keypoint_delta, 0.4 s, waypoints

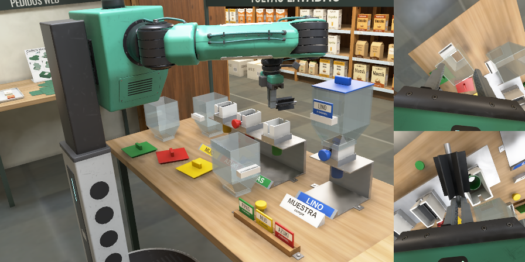R 249 445 1370, 0 100 0, 22 0 -98, 7. L -207 350 1862, 1 100 0, 98 -1 -19, 60. Base. Camera 710, -3 36 93, 100 8 0

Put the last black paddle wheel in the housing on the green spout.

R464511430494500490504500509 L500500499 B500500500
